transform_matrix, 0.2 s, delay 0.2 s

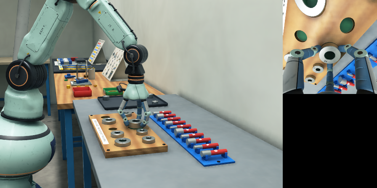R 353 -208 29, 0 0 -100, 100 1 0, 51, tips 0 -34 146, 29 17 146, -29 17 146. Base. Camera 53 -1337 380, 27 94 -20, 96 -27 0
matrix: -0.009 1.000 -0.004 0.353 1.000 0.009 -0.004 -0.208 -0.004 -0.004 -1.000 0.029; gripper: 0.051; thumb: 0.000 -0.034 0.146; index: 0.029 0.017 0.146; middle: -0.029 0.017 0.146
base: 0.000 0.000 0.000

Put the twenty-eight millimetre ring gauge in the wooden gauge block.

matrix: -0.009 1.000 -0.002 0.354 1.000 0.009 -0.004 -0.208 -0.004 -0.002 -1.000 0.023; gripper: 0.036; thumb: 0.000 -0.024 0.143; index: 0.017 0.009 0.142; middle: -0.017 0.010 0.142
